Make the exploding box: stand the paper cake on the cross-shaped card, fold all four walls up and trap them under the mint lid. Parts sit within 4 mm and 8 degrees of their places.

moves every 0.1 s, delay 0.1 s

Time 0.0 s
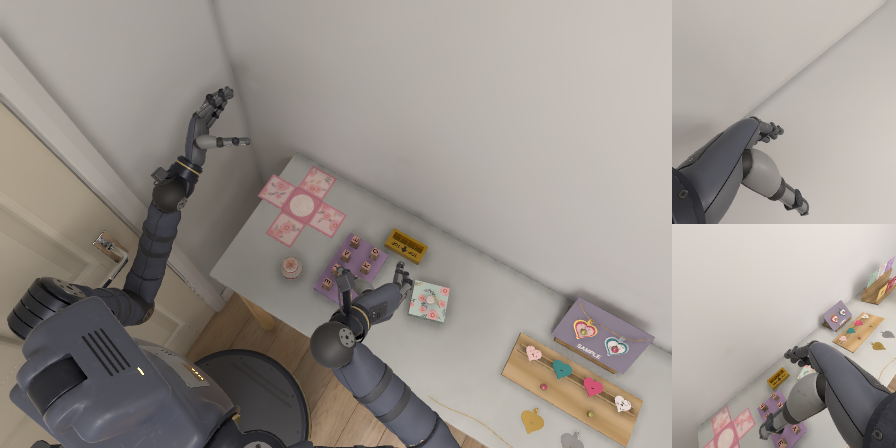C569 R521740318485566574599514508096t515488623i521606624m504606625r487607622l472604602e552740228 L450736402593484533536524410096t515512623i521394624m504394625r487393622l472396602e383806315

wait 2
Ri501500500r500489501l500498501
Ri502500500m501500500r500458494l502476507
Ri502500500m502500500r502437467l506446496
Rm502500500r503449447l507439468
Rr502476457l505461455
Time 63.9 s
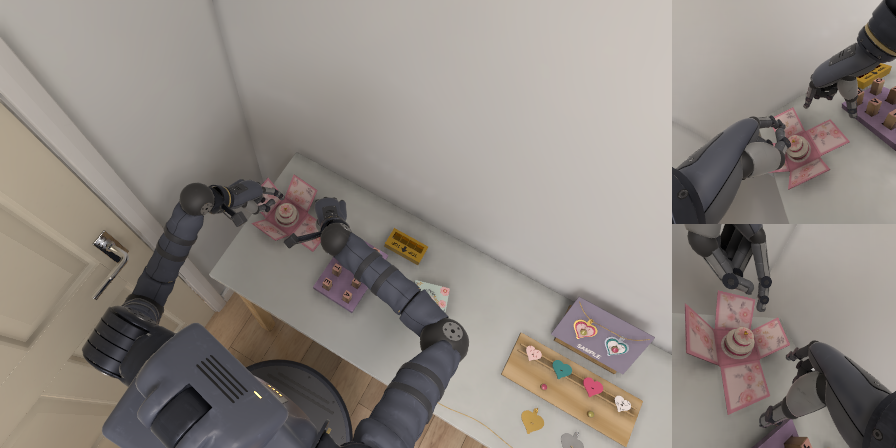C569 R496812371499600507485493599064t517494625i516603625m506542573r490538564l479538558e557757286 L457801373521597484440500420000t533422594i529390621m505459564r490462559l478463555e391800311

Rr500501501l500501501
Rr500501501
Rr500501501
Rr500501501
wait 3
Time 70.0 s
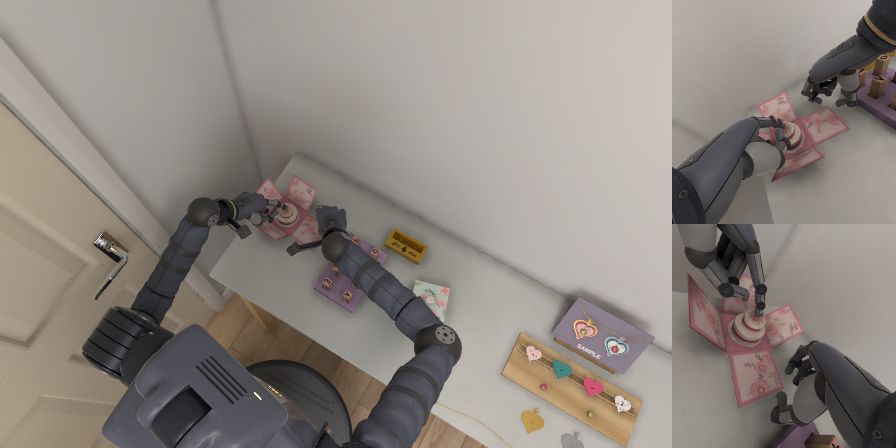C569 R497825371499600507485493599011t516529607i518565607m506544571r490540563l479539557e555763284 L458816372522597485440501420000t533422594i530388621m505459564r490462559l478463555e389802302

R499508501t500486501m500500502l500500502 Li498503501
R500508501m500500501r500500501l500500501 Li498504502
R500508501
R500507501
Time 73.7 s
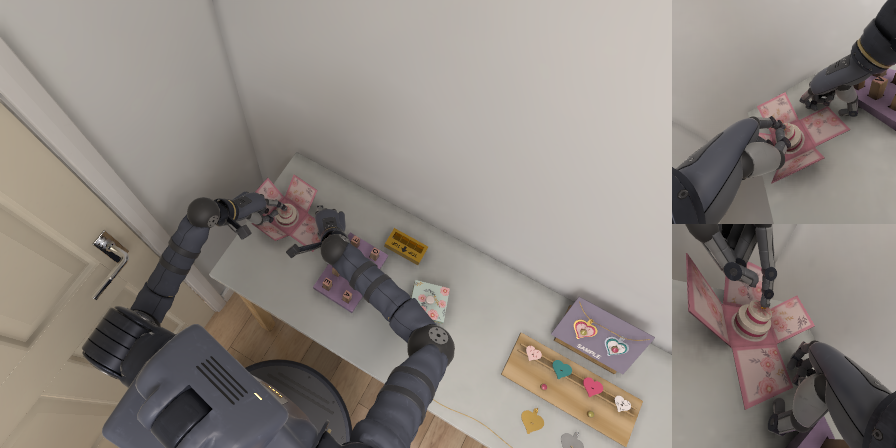C569 R496831372499600507485493599030t516516607i516578608m506543574r490540566l478539559e551766285 L458816372522596486440502420000t533422594i529390622m505459564r490462559l478463555e389802302

R497499503e499496503
R498496502
R498491502 Li499502500
R497488502t501501499
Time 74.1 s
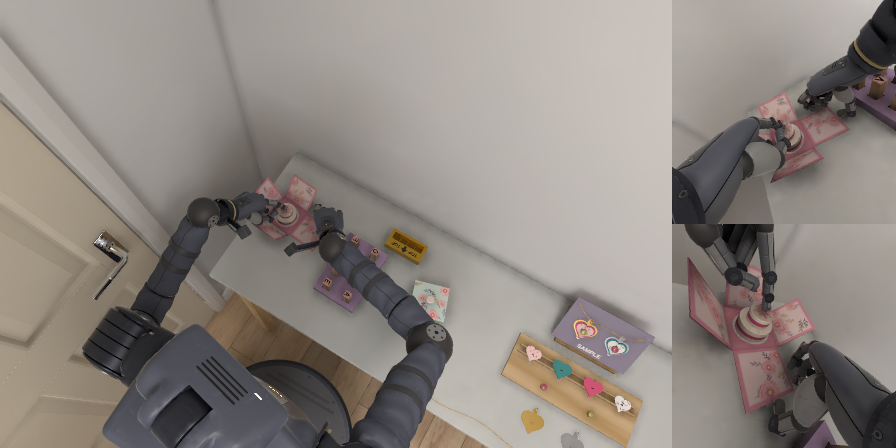C569 R495830372499600507485493599031t515515607i516578608m506543574r490540566l478539559e551765286 L458816372522597486440502420000t533422594i529390622m505459564r490462559l478463555e389802302

R496482503503500503500
R494478505505500507500 Li499504501
R492477507507501509500
R489478509507500510500 Li500505502
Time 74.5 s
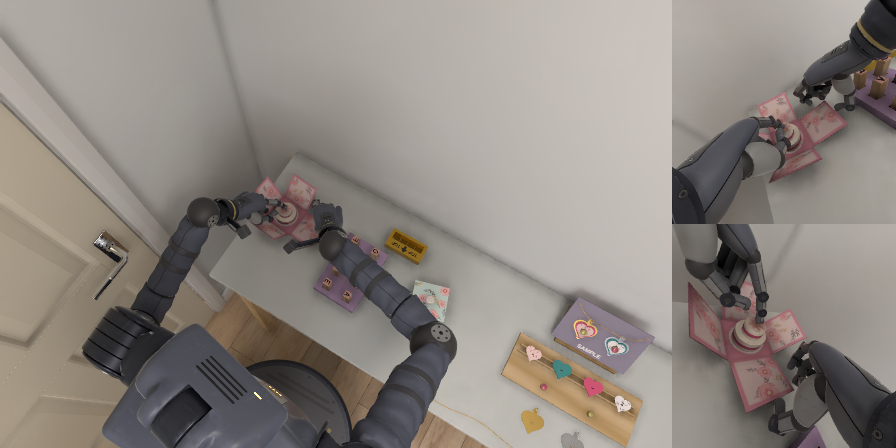C569 R493823373494599510486489598030t516516607i516578608m506543574r490540566l478539559e553764285 L458816372522597486441501420000t533422594i528389621m505459564r490462559l478463555e389802302

R486480511508500511500t502500499
R483484513508500511500
R481489514507500510500 Li500505502
R480492516506501509500e487507504 Li500505502
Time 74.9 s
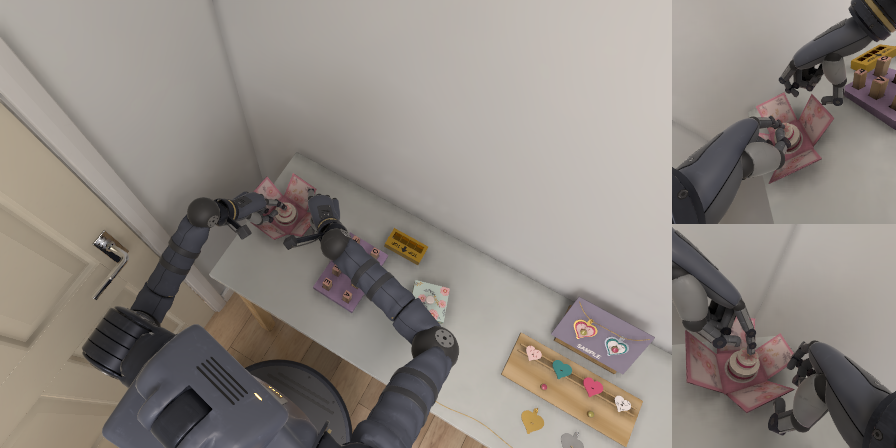C569 R488814378480596521488476596029t516517607i516578608m506543574r490540566l478539559e553766284 L458816372522597486441501420000t533422594i528389621m505459564r490462559l478463555e389802302

R478498517504501505500
R477502517502500502500t500498500
R479506515 Li500505501
R483504514t499499500
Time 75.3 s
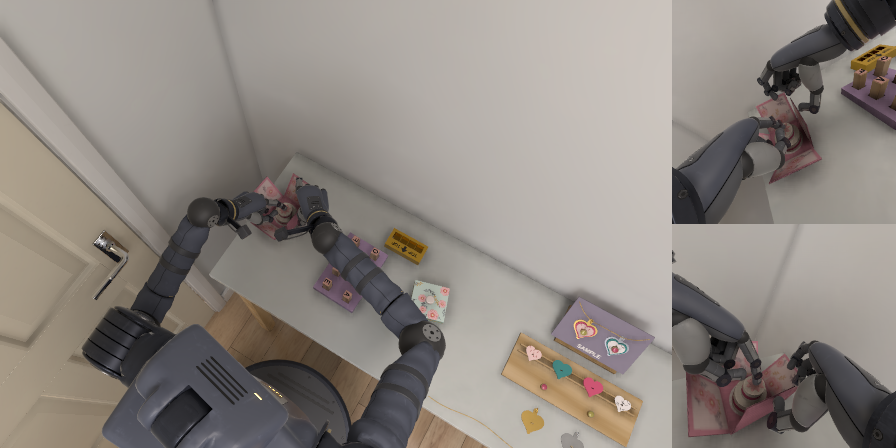C569 R478811384472592526491470595029t517517607i516578608m506543574r490540566l478539559e546767287 L458816372522597486441502420000t533422594i529390621m505459564r490462559l478463555e389802302

R490503508
R498500502t499500500
R508495494 Li498505502
R516492488
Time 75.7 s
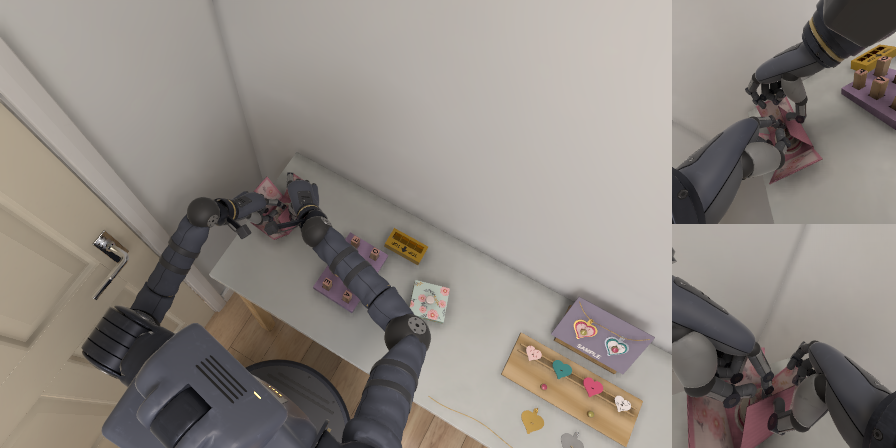C569 R474812388472592527491469595029t516516607i516578608m506543574r490540566l478539559e542768289 L458816373522596486441502420000t533422594i530391621m505459564r490462559l478463555e389802302

R523496484
R526501481e527500483 L500501499
R527506480e527500481 L500495499
R526506481e524500482 L500488500i499504502
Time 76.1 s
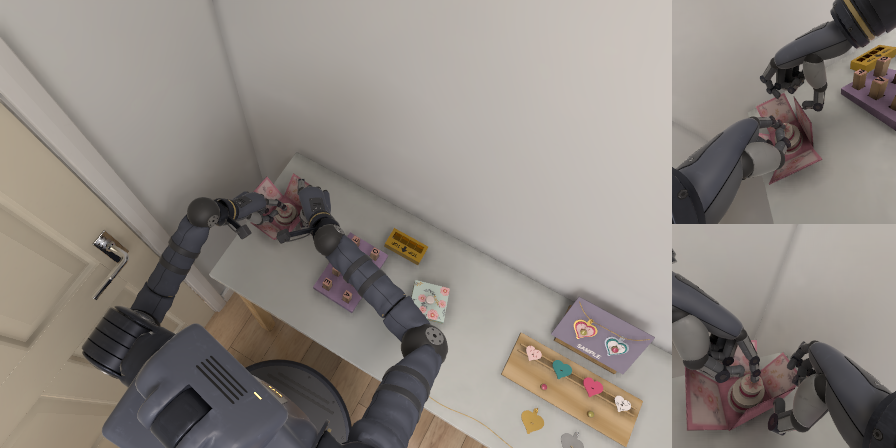C569 R482811382472592527491469595029t516516607i516578608m506543574r490540566l478539559e550768284 L458816372522596485440501420000t533422594i529391621m505459564r490462559l478463555e389802302

R523494483 L500477501i500501501
R519480485 L499470500i501496499
R516478488 L499472500
R514486490 L500478500
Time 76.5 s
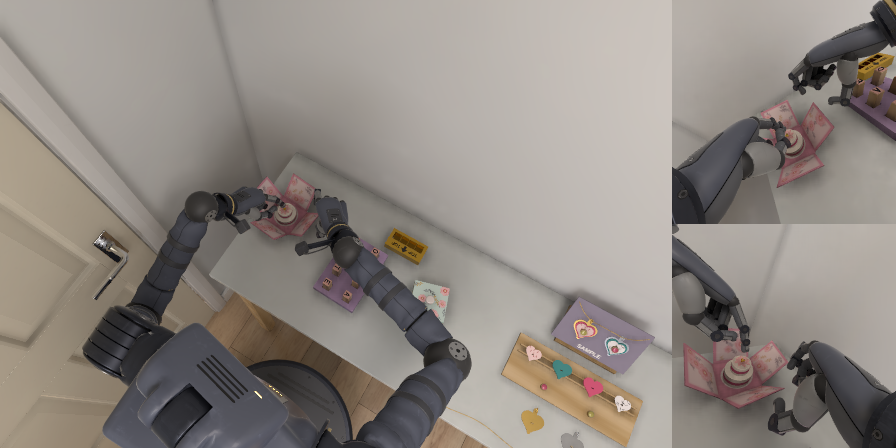C569 R493807374472592527491469595029t516516607i516578608m506543574r490540566l478539559e563765276 L458806372521597485440500420000t533422594i529392623m505459564r490462559l478463555e390800308

R508494494 L500488500
R503498498 Li500499499
L500500500
hold
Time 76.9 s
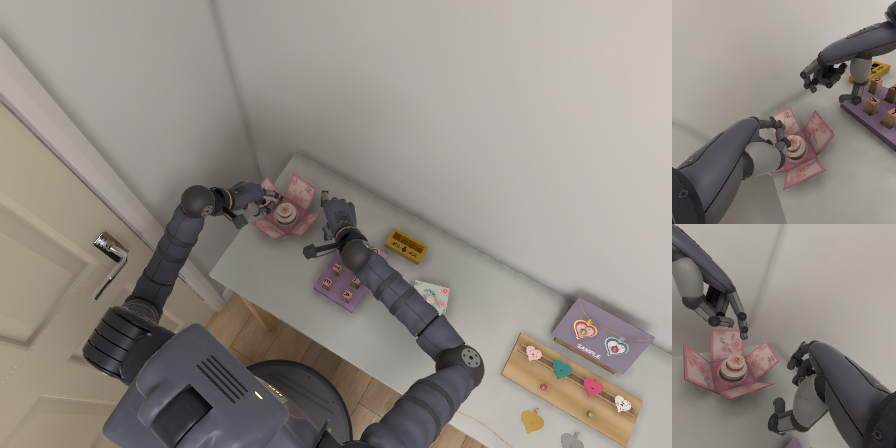C569 R496804371472592527491469595029t516516607i516578608m506543574r490540566l478539559e565764274 L458802372521597485440500420000t533422594i529391622m505459564r490462559l478463555e390800310

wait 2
Rt501498504i500503506m500500504
Rt503491512i501512514m499505522
Rt500482516i503521516m499529544
Rt497476512i505522510m500554544
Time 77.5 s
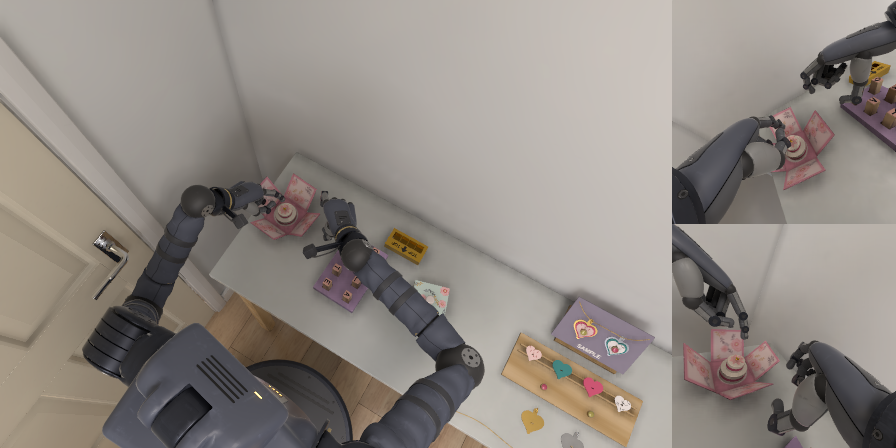C569 R496804372472592527491469595040t518511615i516587619m505545589r490540566l478539559e565764274 L458802372521597484440500420000t533422594i529390621m505459564r490462559l478463555e390800310

Rt499482505i505511504m501552527
Rt499490500i505506500m501537507
Rt500496499m501516500
hold
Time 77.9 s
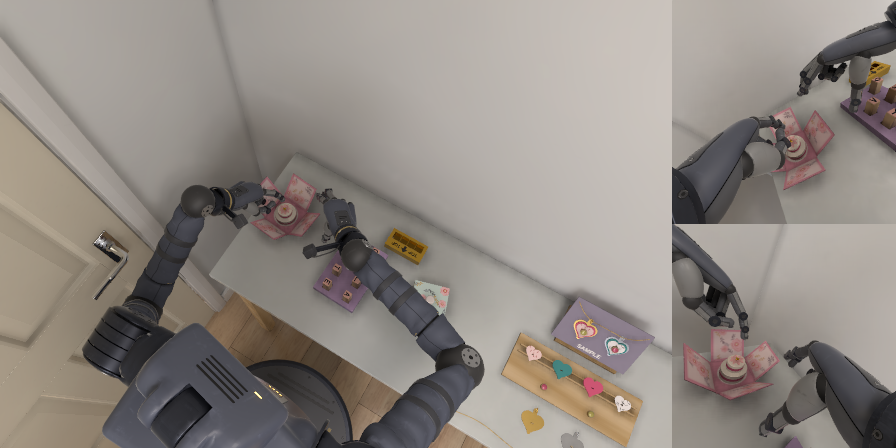C569 R496804372472592527491469595096t516489623i522604625m506602626r490540566l478539559e565764274 L458802372521597484440500420000t533422594i529390621m505459564r490462559l478463555e390800310

hold
Lt499507508i499501501m500501504r500500501
Lt497528523i496502502m500500524r500504511l501502504
Lt490562532i494503503m500474553r499493542l501502528
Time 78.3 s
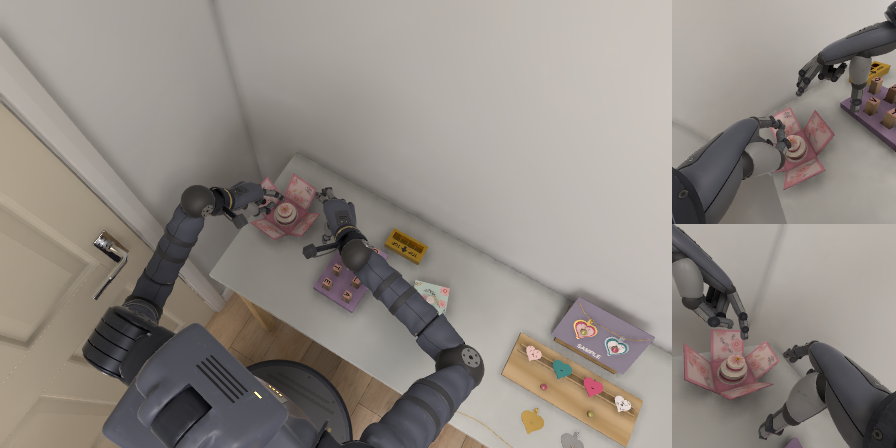C569 R496804372472592527491469595096t516488623i523606624m506606626r490540566l478539559e565764274 L458802372521597484440500420000t533425599i528390621m505460567r490463560l478463555e390800310

Lt487576521i494503502m499441554r495453561l497478550
Lt486561506i496503501m499443534r498430548l491441545
Lt490536496m499463509r498438519l493432519
Lm500481500r500473501l498458499
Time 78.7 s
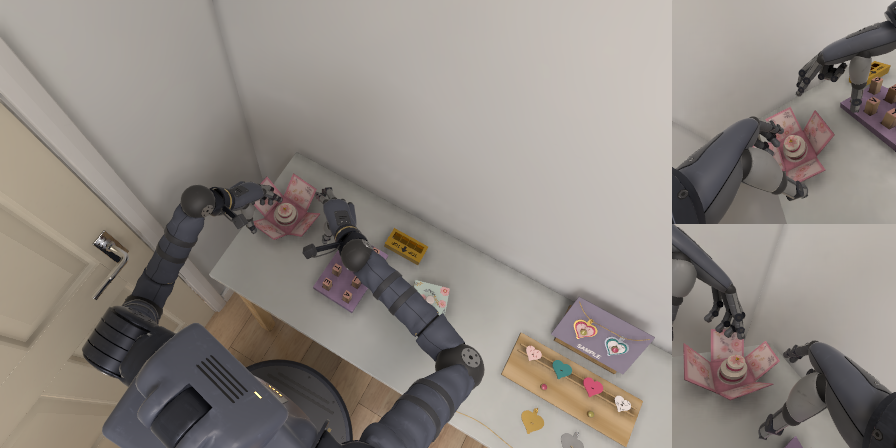C569 R496804372472592527491469595096t516488623i523606624m506606626r490540566l478539559e565764274 L458802372521597484440500420086t519502625i522394624m504407626r487412624l473427611e390800310

Lr500490498l501485494
Ll500494497
Lm500498500
Ll499495497
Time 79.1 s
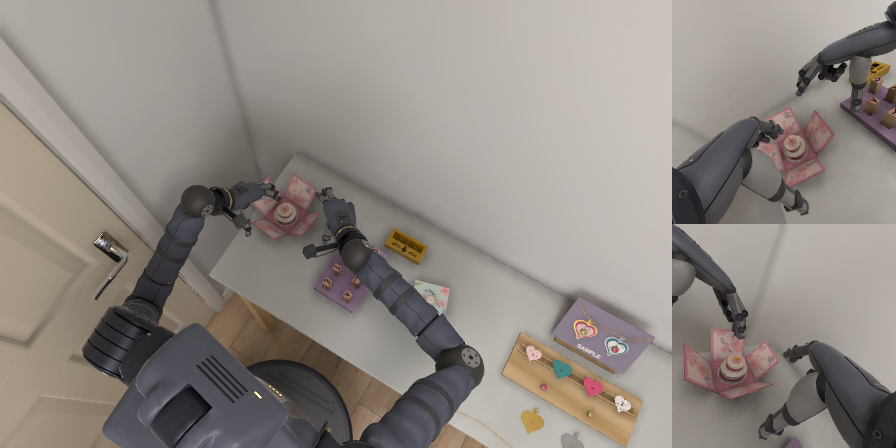C569 R496804372472592527491469595096t516488623i523606624m506606626r490540566l478539559e565764274 L458802372521597484440500420096t515512623i521394624m504394625r487393622l472398603e390800310

hold
hold
hold
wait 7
R512494498499505501500t499507501i500495501m500498500 L501501513499497498500t500494502i500504502m500503500r500503500l500503502
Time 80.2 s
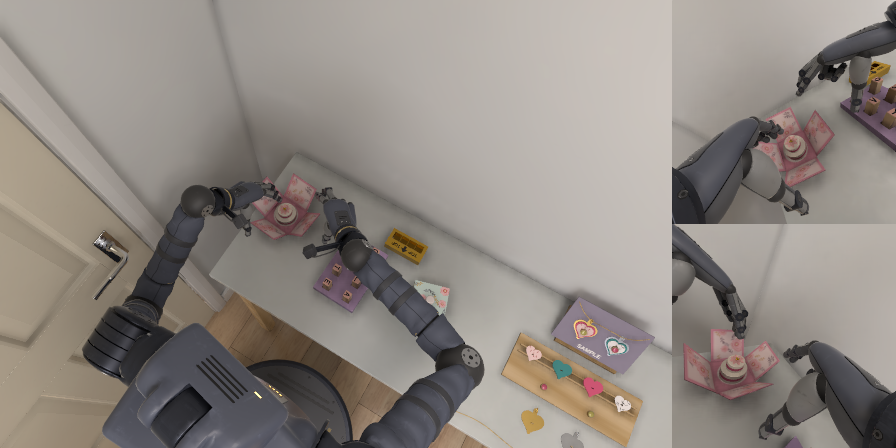C569 R496804372472592527491469595096t516488623i523606624m506606626r490540566l478539559e565764274 L458802372521597484440500420096t515512623i521394624m504393625r487393622l472399604e390800310

R525488496498510501500t499515501i500486501m500489500 L502502528499493495500t500491502i500510502m500511500r500511500l500505503
R538483495498514502500t500515501i500485501m500489500e516493486 L504502542499490492500t500492501i500509501m500512500r500512500
R544480494497516502500t500513500i500488500m500489500 L505502550498488491500m500510500r500505500l500504502
R547478492497518503500t500513500i500489500m500488500 L504503554498487490500t500498500i500503500r500504500
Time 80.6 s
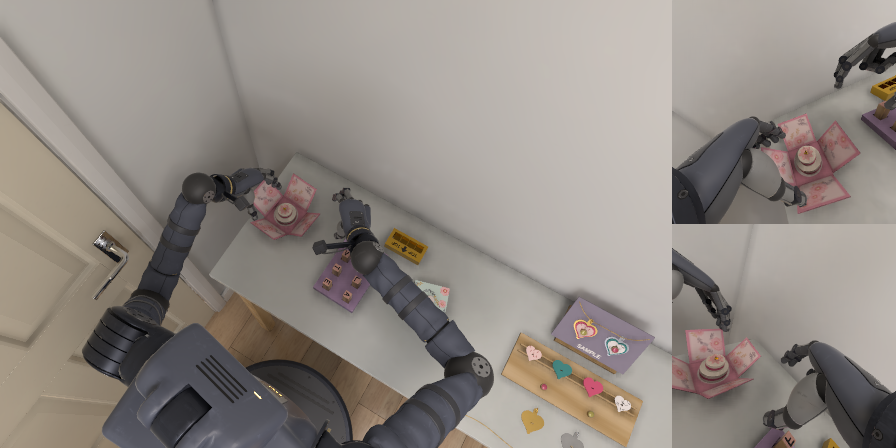C569 R511797370475592529510472596073t515504624i523590626m506595625r490540566l478539559e571761269 L459803389532593485451503413083t515503625i521404625m504405625r487404622l473405607e396799316

R545480490497518503500t500514500i500489500m500488500 L503504553498486490500t500497500i500504500
R543484488496518502500t500508500i500489500m500488500 L499504545498485489500i500502501
R541486486496518502500t500504500i500495500m500488500e513492484 L494503534498484489500t500486501i500507501m500503500
R538489483497519502500t500502500i500495500m500495500e512492484 L488504518498484489500t500499500i500501500m499500500
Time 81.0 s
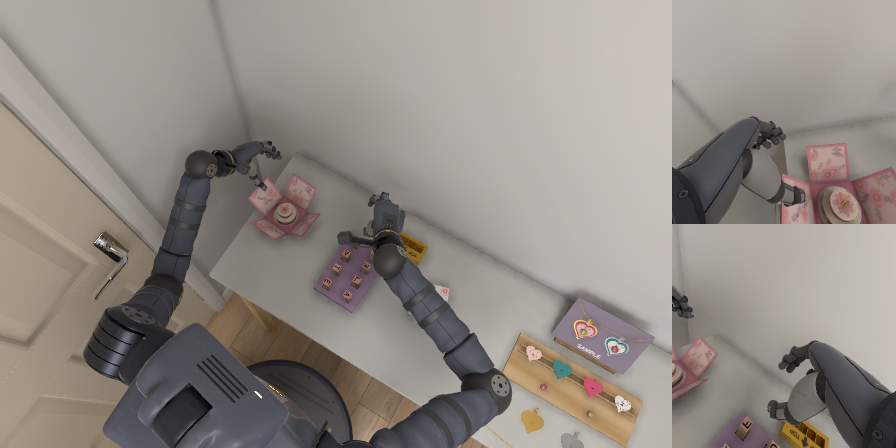C569 R527791366479593530533478592049t515516624i523578626m506581626r490540566l478539559e576760263 L460804406547587489469505405078t515500625i521407626m504407625r487407622l472406607e402797321

R536492480497519502500t500503500m500495500 L483503503498484489500t500490501i500506500m500503500
R533495478496518503500t500503500 L477504485498485488500t500505499i500497499m500499500
R532498476496518503500t500506499i500497499m500495499r500500499 L472504471498485489500
R529501473497518502500t500501500i500499500m500499500r499500500 L469505460498485490500e487516443
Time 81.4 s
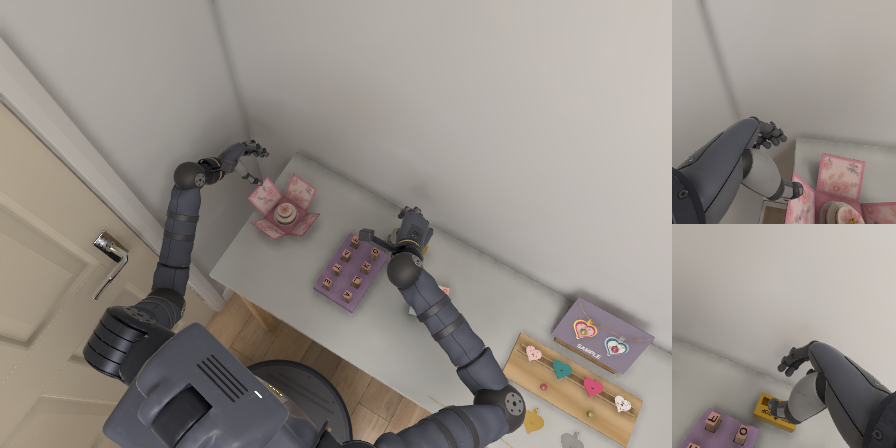C569 R543788357483594531558484580041t515519624i523575626m506575626r490540566l478539559e580757255 L453805406563578499492505400070t515494625i521410626m504409626r487407622l472406607e403801313

R527504471497519502500 L468504455498486490500e471510439
R525507468496519502500i500501500 L469504452498487490500e464503437
R523510467496518502500 L472506455498488491500e464496440
R520513465496518503500 L487514468498492493500e472492455
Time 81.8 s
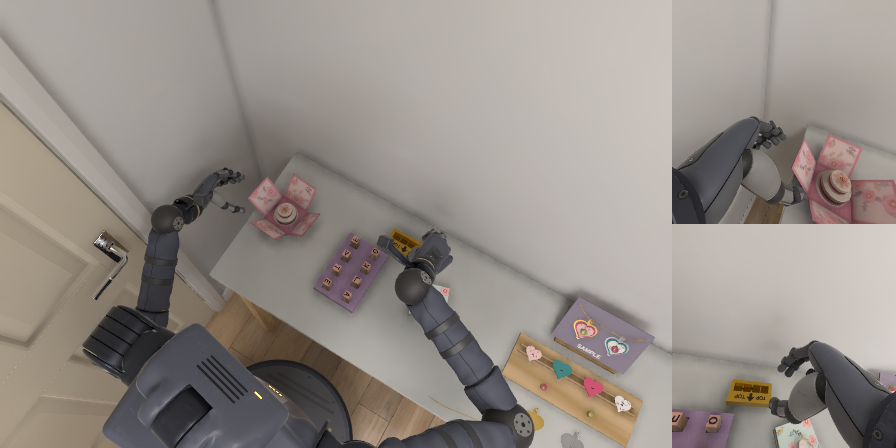C569 R556790342489595531580490559040t515519624i523574625m506574626r490540566l478539560e584758244 L438807385573567513516502401076t515499624i521408625m504408625r487407622l472406607e389805281

R519516462497518503500 L504522483499496496500e487495474
R517520461497518502500 L514524495499498498500e496498490
R514521461496517502500 L515521501e496499500
R510518467497514502500 L509512502
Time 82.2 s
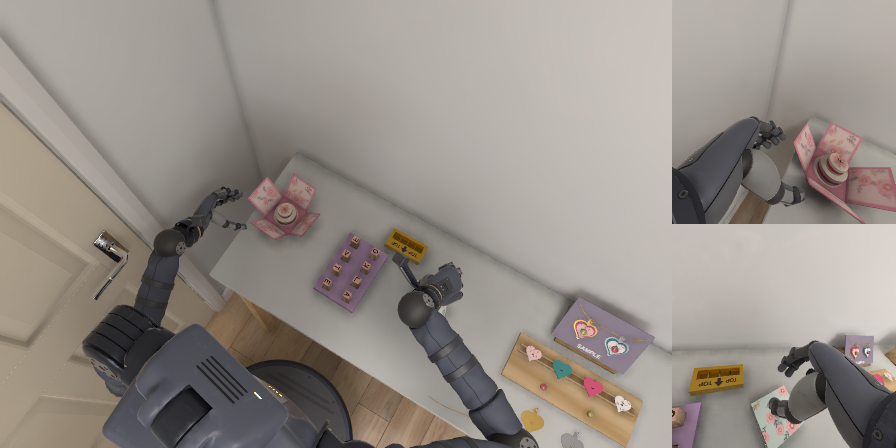C569 R563797328493595529592495539040t515519624i523574625m506574626r490540566l478539560e585759236 L441815381575564516520500402076t515499624i521408625m504408625r487407622l472406607e386804274

R506513476498510501500
R502507487498505501500
R501502496499502500500
hold
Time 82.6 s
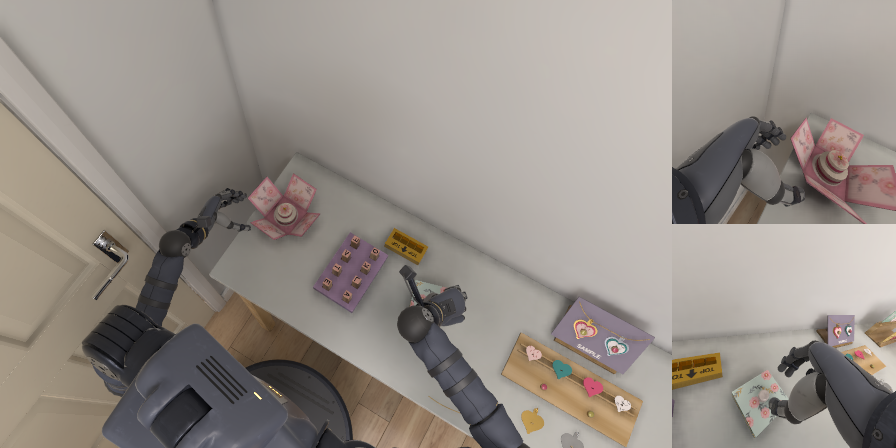C569 R565802319495596527596498527040t515519624i523574625m506574626r490540566l478539560e585760230 L443817381575564515520500402076t515499624i521408625m504408625r487407622l472406607e385803275

hold
hold
hold
hold
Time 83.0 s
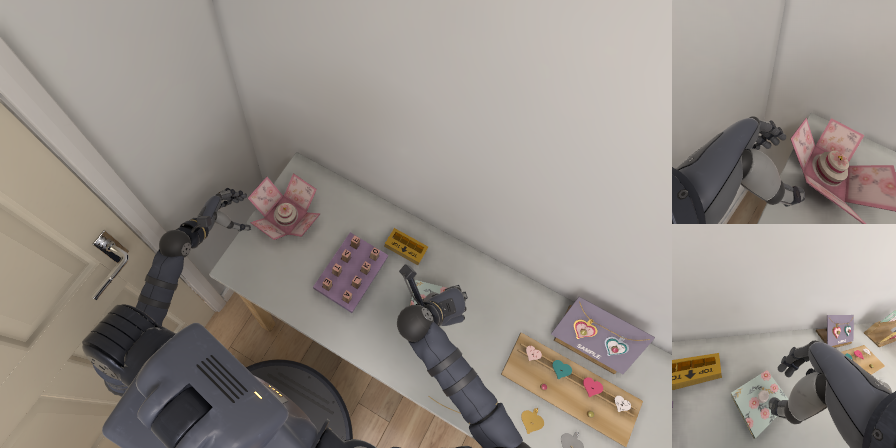C569 R565802319495596527596497527040t515519624i523574625m506574626r490540566l478539560e585760230 L443817381575564515520500402076t515499624i521408625m504408625r487407622l472406607e385803275

R499510501t500504500i500497500m500496500
R498520503t500505499i500499500m500497499e497505502
R498526504t501517497i500493499m500492498r500500498l501500498
R498527505t500503499i500499500m500498499r501500500l501500500
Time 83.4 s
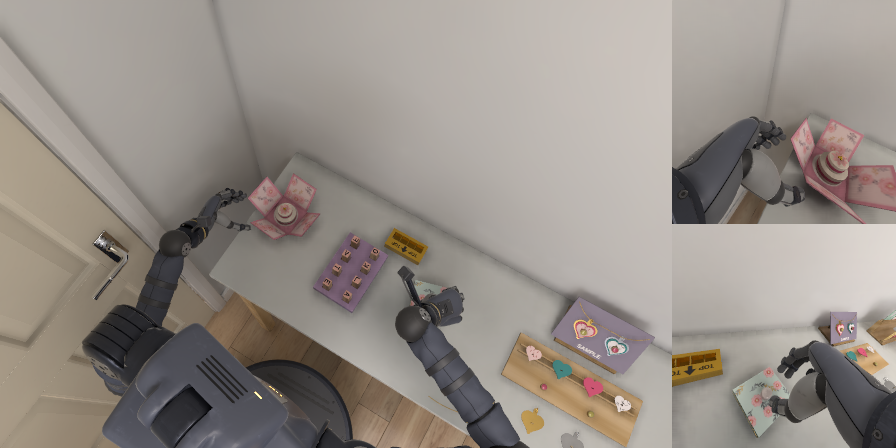C569 R565807320495596527596497527034t515523624i523572625m506571625r490540566l478539559e584761230 L443817381575564515520500402076t515499624i521408625m504408625r487407622l472406607e385803275

R498525504t501511498i500494499m500494499r500500498l501500499
R499521503t499493502i500501501m500503501r500500501l500500501
R499517503m500503501
R499515503
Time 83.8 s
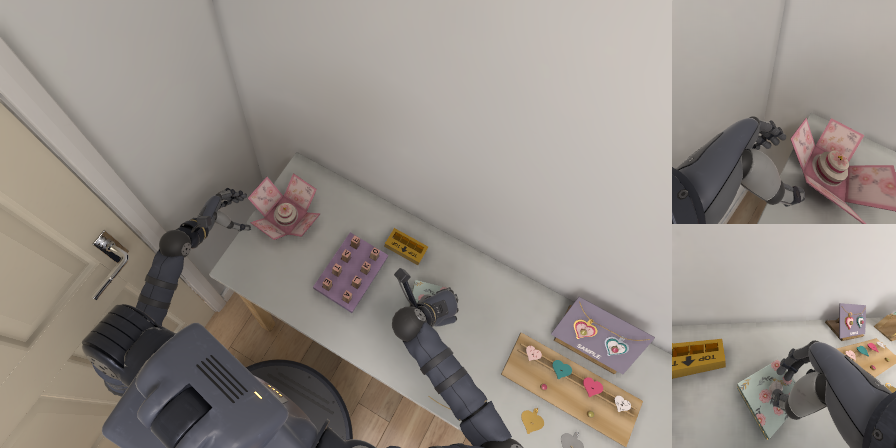C569 R564817321495596527596497527025t515529624i523569625m506568625r490540565l479539559e582766231 L443817381575564515520500402076t515499624i521408625m504408625r487407622l472406607e385803275

R500508502
R500503500
hold
hold
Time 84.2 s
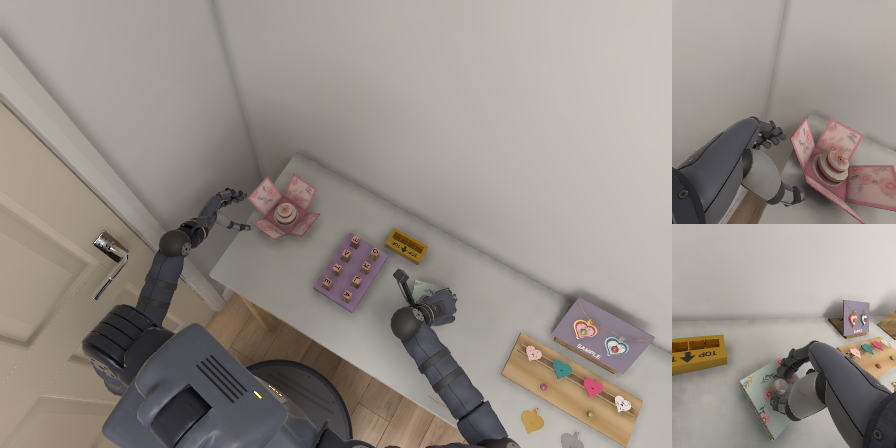C569 R564820322495596527596497527031t515524625i523570626m506570625r490540566l479539559e581767232 L443817381575564515520500402076t515499624i521408625m504408625r487407622l472406607e385803275

Rm500500501
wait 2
Rt501510500i500491500m500492500
R500501500t501503500i500497500m500498500
Rt501511497i500495498m500495498r500500499l500500499
Rt501518494i499492497m499491497r500500497l501500497
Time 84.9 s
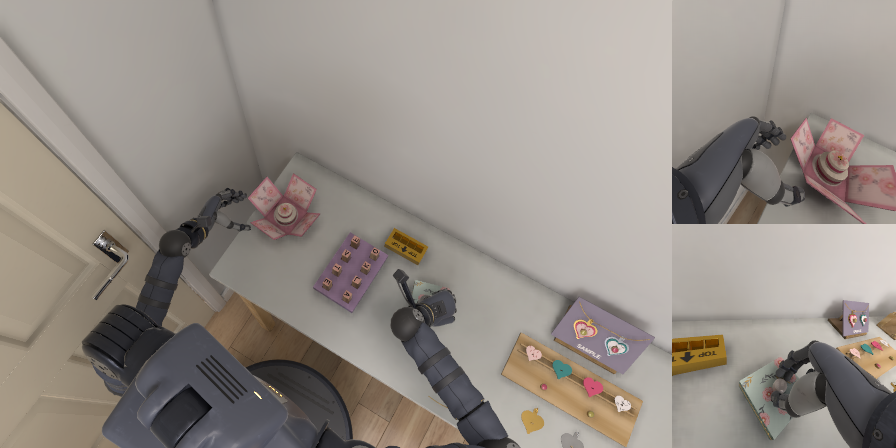C569 R564820322496596527596497527022t515529624i523565625m507567625r490540566l478539559e581767232 L443817381575564515520500402076t515499624i521408625m504408625r487407622l472406607e385803275

Rt502525492i499488497m499488496
Rt502520493r500500497l501501497
Rt502516495i499492498m500492498r500500497l501501498
Rt501512496i499494498m500494498l500500498
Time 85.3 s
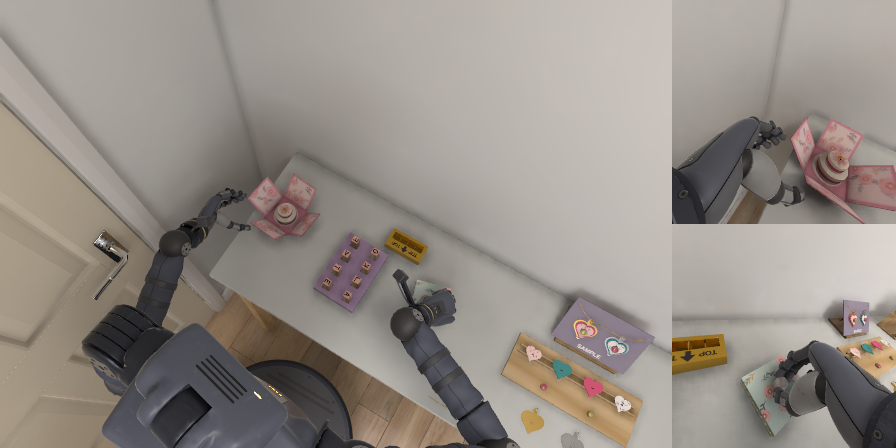C569 R564820322495596527596497527013t515535623i524562625m506563624r490540562l479540556e581767232 L443817381575564515520500402076t515499624i521408625m504408625r487407622l472406607e385803275

R500494501r500500497l500500498
R499482501500499501500l500500498
R497469505501496502500r500501497l500501498e508486502
R492460509502492504500l500501498e510482503
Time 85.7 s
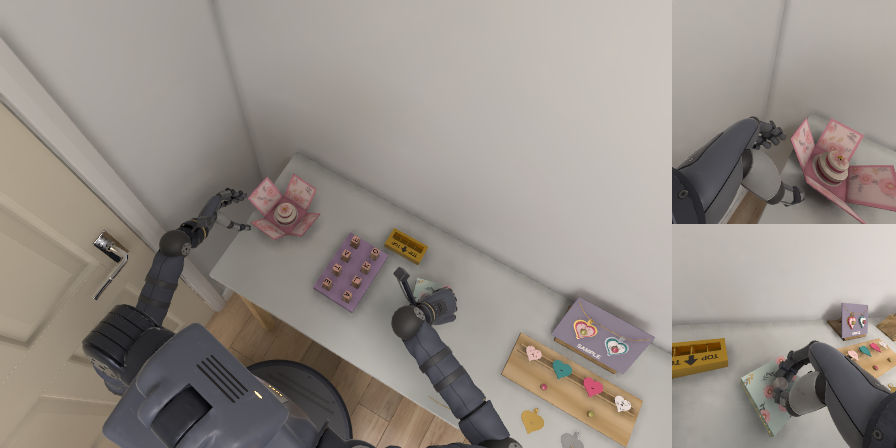C569 R563813323493596528596498529014t516534623i524562625m506563624r490540559l479540553e583765232 L443817381575564515520500402076t515499624i521408625m504408625r487407622l472406607e385803275

R488457514503488506500r500501498l500501498e509482503
R485457518503485507500e508483504
R482461521504484508500
R479468524504484508500r500501499l500501499
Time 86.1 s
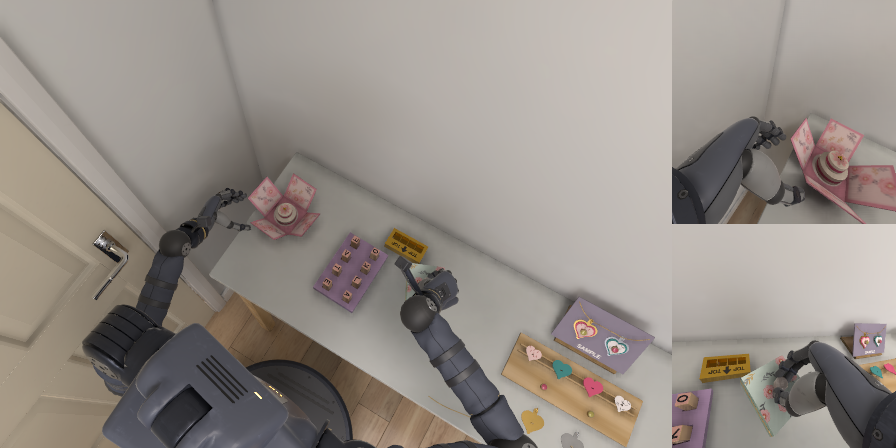C569 R558797329481594529589504545014t516534623i524562625m506563624r490541557l478541551e585759233 L443817381575564515520500402076t515499624i521408625m504408625r487407622l472406607e385803275

R475477528504484508500t501514495
R471486533504484508500t501512496r499502499
R468493536504484508500
R466498537504484508500t501515495i498493498m500493498e490505530
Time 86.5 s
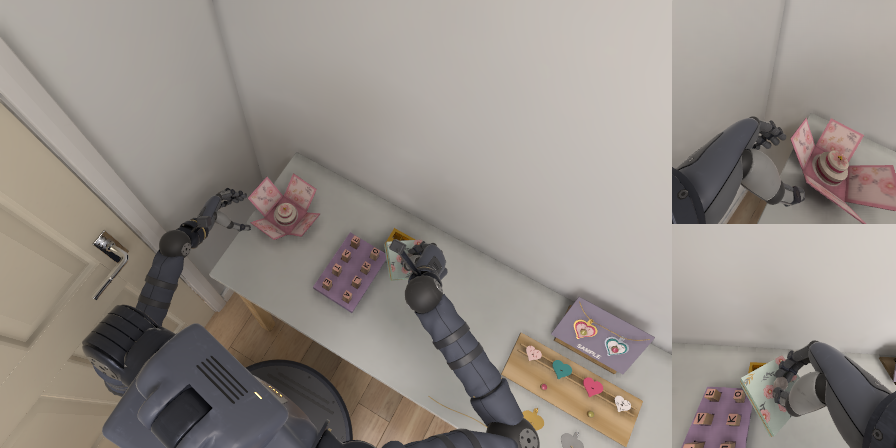C569 R545789341463589527575511566014t516534623i524562625m506563624r490542556l478542551e585758241 L443817381575564515520500402076t515499624i521408625m504408625r487407622l472406607e385803275

R465500538504484508500t502517494i498491497m500492497e488505531
R465501539504484508500t502519493i498490497m500491496e485506533
R465501539504484508500e483506533
R465502539504485507500t502520492i499489496m499489496e481506534
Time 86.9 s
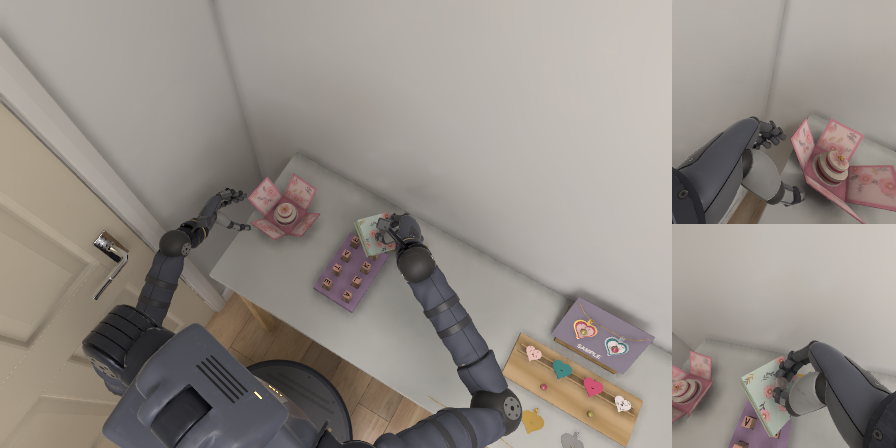C569 R528788360445581520552515584013t516534623i523562625m506563624r490543556l478542551e578761258 L443817381575564515520500402076t515499624i521408625m504408625r487407622l472406607e385803275

R465502539504485507500e478505534
R465502539504485508500e475504535
R466505538504484508500e472503535
R467511537504484508500
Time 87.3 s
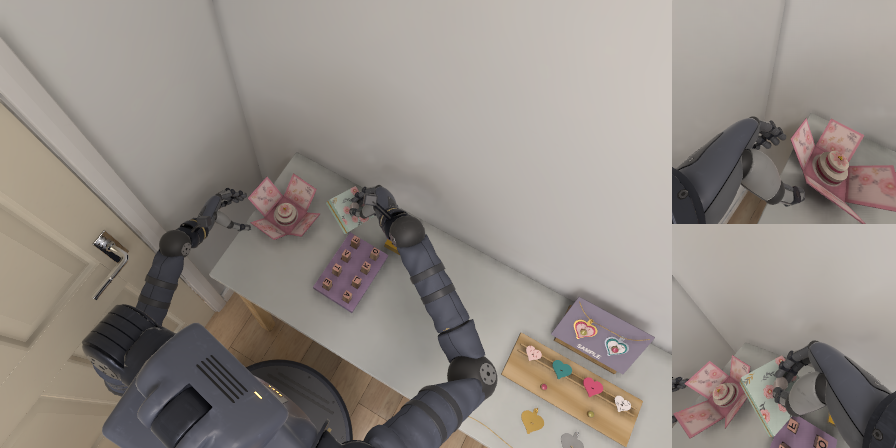C569 R514789374434574511533515593013t516535623i524562625m505563625r490543556l478542551e570762270 L443817381575564515520500402076t515499624i521408625m504408625r487407622l472406607e385803275

R469516533504486507500
R470523527504488506500
R474526518503491504500
R480525508
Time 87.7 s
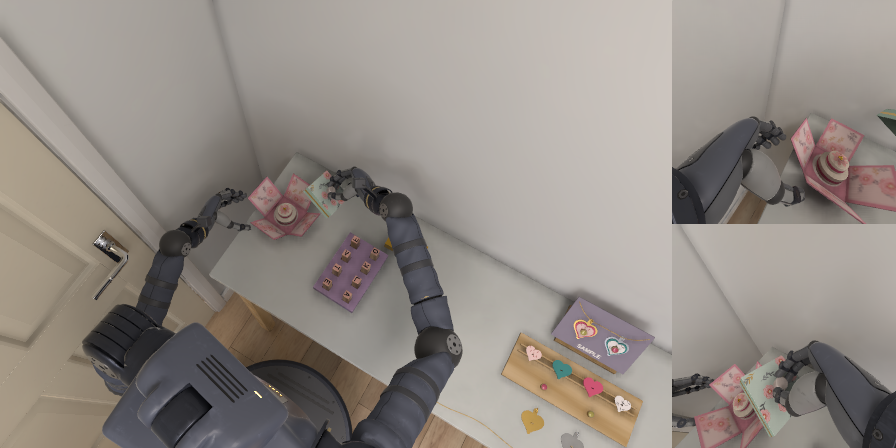C569 R501796387426567500511512599013t516535623i524562625m505563625r490543556l478542551e555764283 L443817381575564515520500402076t515499624i521408625m504408625r487407622l472406607e385803275

R488518501500499501500
Rt501517494i498491497m501491496
Rt501513496i498492498m501493497
hold
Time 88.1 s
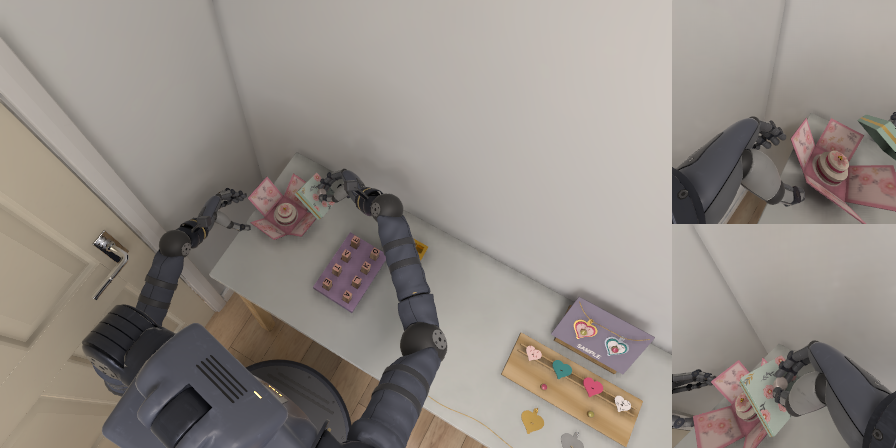C569 R496801388425566499509512599013t516534623i524562625m506563625r490543556l478542551e548768286 L443817381575564515520500402076t515499624i521408625m504408625r487407622l472406607e385803275

hold
hold
R505492500 L496490499
R511484501 L492479499
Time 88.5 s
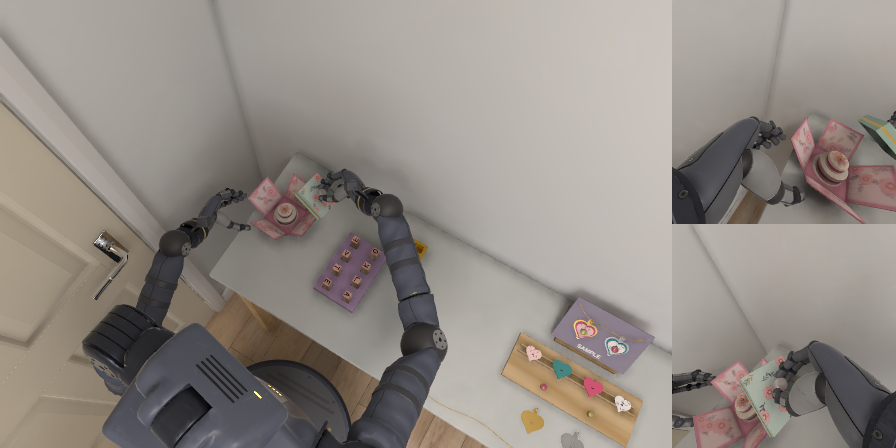C569 R496801388425566499509512599014t515533624i523562625m507563625r490543556l478542551e549768286 L443817381575564515520500402076t515499624i521408625m504408625r487407622l472406607e385803275

R516476502 L489470498
R517473502 L489466498
R514475502 L490470498
R510482502 L492478499
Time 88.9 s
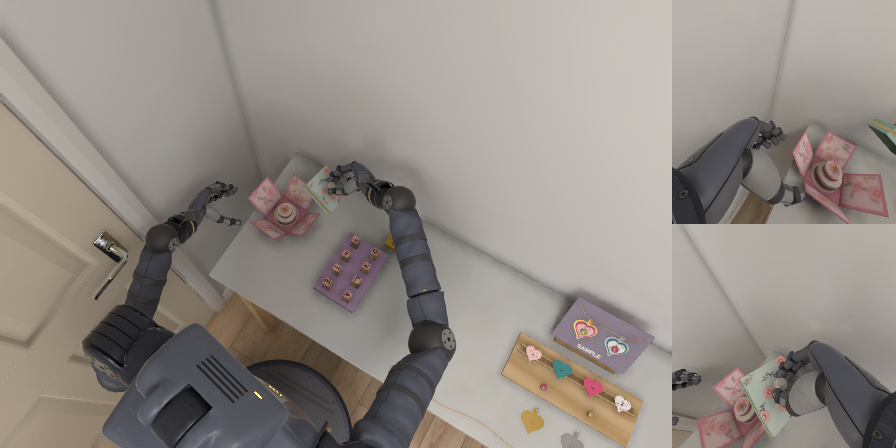C569 R504790389425566499509512599014t515533624i523562625m507563625r490543556l478542551e553762286 L437803380575564515520500402076t515499624i521408625m504408625r487407622l472406607e380802278

R506491501 L496488500
hold
L500500500
hold
hold
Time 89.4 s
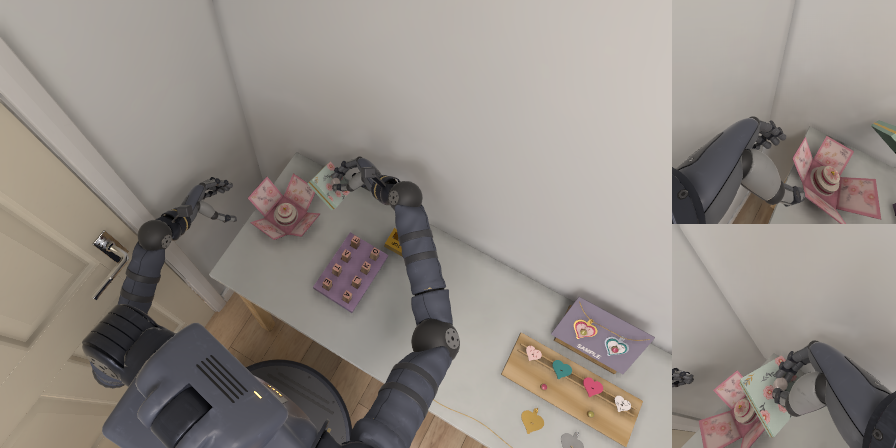C569 R505788389425566499509512599014t515533624i523562625m507563625r490543556l478542551e553761287 L436800380575564515520500402076t515499624i521408625m504408625r487407622l472406607e379801279

Lt500501500i500498500m500499500r500502500
Lt500506500i501494500m500495500r500517497l501508502
Lt500510499i502490500m501491500r501544480l503532500
Lt500511499m502488500r502547460l507553479
Lt500508499i502493499m502491500r503532450l506545455
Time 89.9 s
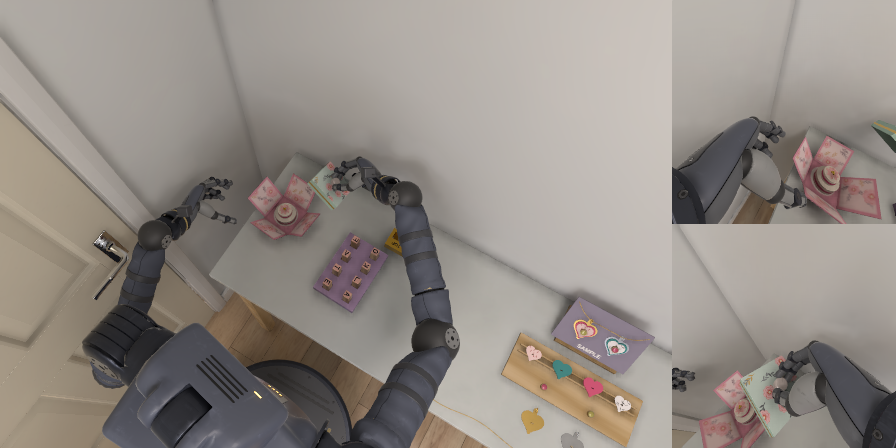C569 R505788389425566499509512599014t515533624i523562625m507563625r490543556l478542551e553761286 L436800380575564515520500402091t515506624i523399625m505401626r487440611l474428610e379801279

Li501497499l503520455
Ll499502473
Lr500500496l500499493
L502499500t500497501i500504501m500504500l501500497
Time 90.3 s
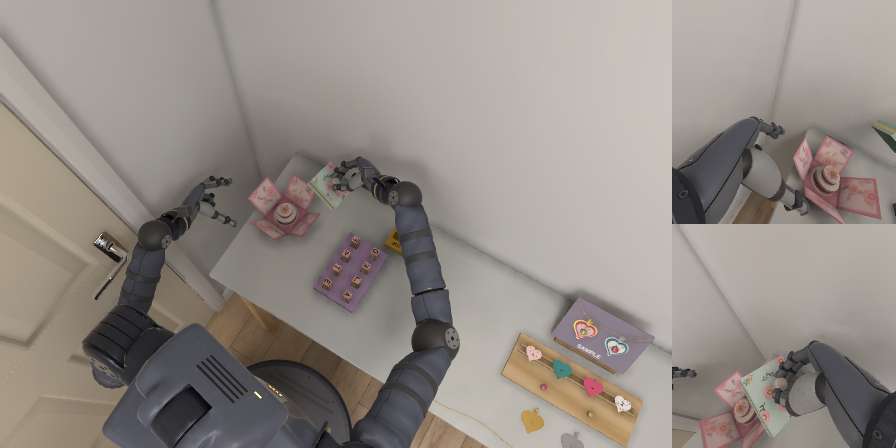C569 R505788389425566499509512599014t515533624i523562625m507563625r490543556l478542551e553761287 L436800380575564515520500402096t515512623i524396625m506394626r490460567l478461561e379801279

L510497500500501504500t500488501i500512500m500511499
L520494500500501509500t500484501m500511500
L529490501500500514500i500507499m500512500
L536488502500500517500t500489500i500509499m500512500
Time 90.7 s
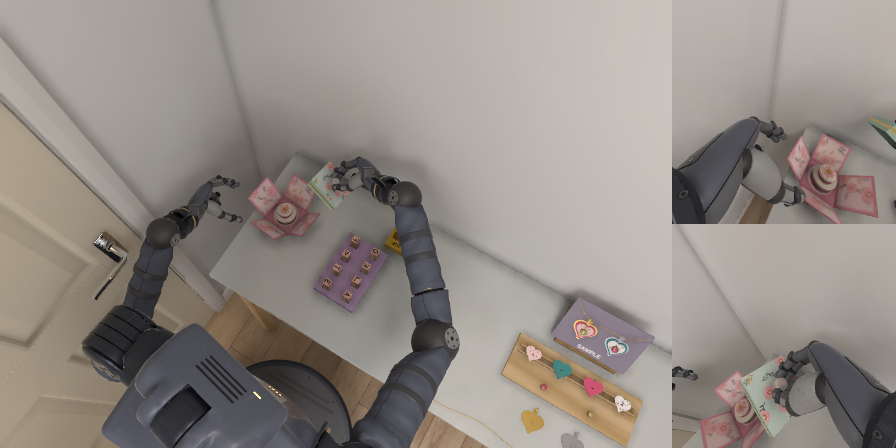C569 R505788389425566499509512599014t515533624i523562625m507563625r490543556l478542551e553761287 L444798380567573515519502402075t515497624i524408625m506406625r490460566l479461560e383803286

L539490502499500518500i500505500m500510500
L538495502499500518500t500495500i500505500m500505500
L534502502500500518500t500496500m500501500
L530507501500500517500t500489499i500505500m500504499r500500498l500499498
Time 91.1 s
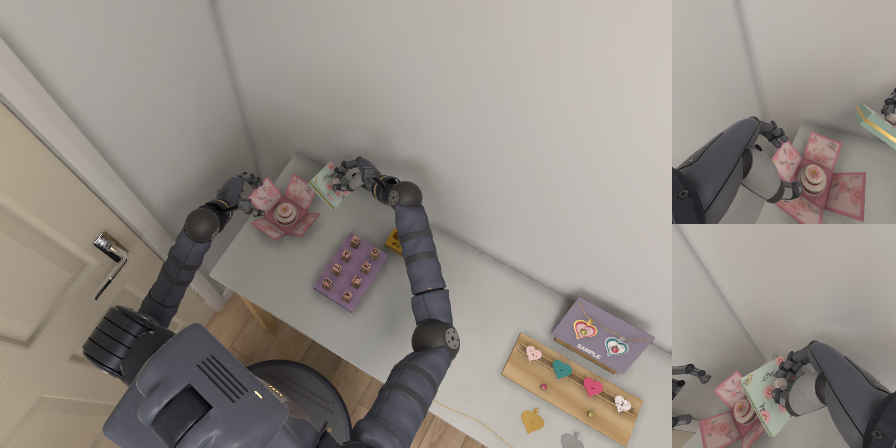C569 R505788389425566499509512599014t515533624i523562625m507563625r490543556l478542551e553761286 L457796381548586514519505402060t515490624i523415625m506416625r490460566l479461560e393804299

L524510500500500514500t500497500i500502500m500502500r500500499l500499500
L517510500500500511500t500503500m500501500
L508506500t500506500r500500501l500500501
L502502500m500499500
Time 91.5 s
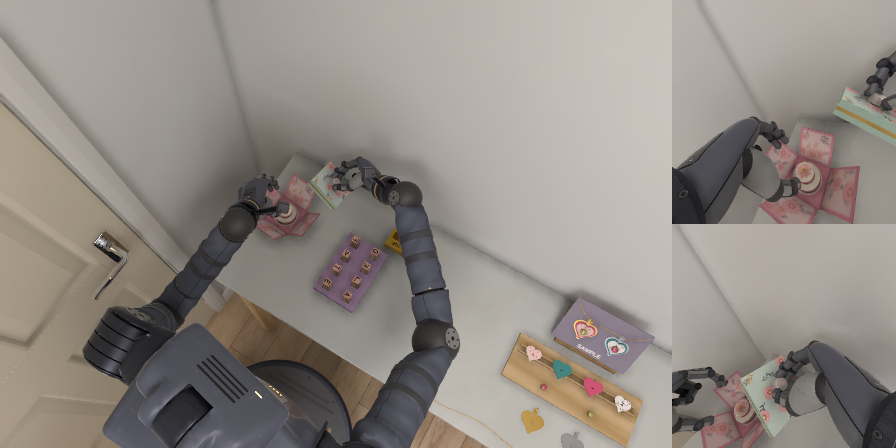C569 R505788389425566499509512599014t515533624i523562625m507563625r490543556l478542551e553761286 L466800381531594514517509402055t515488624i524417625m506418625r490460565l479461559e403803308

hold
hold
hold
L502510501t500496500i500504500m500504500
L504520502t500491500r500500499
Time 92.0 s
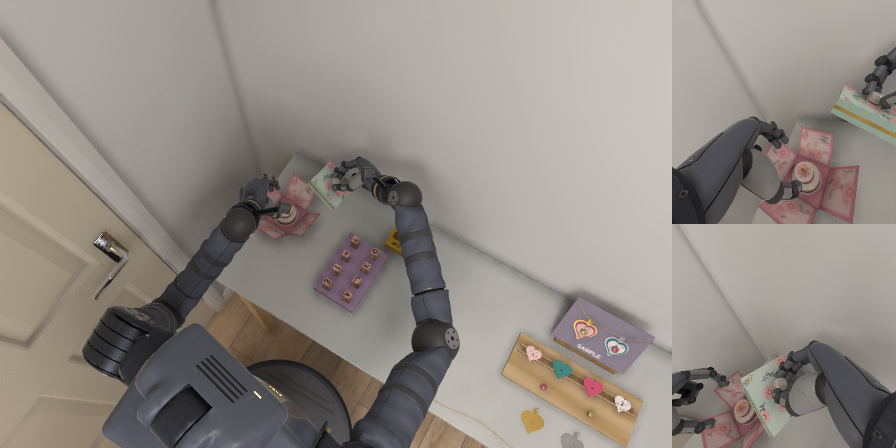C569 R505788389425566499509512599014t515533624i523562625m507563625r490543556l478542551e553761287 L466800381531594514517509402058t515490624i524417625m506417625r490460566l479461560e403803308

L505526502t500496500i500503500m500503500r500499500
L505527502t500491499i500504499m500504499r500500499l500500499e495502492
L505525501500500500500t500502500i501500500m500501500r500500501l501500500
L504521501i500499500
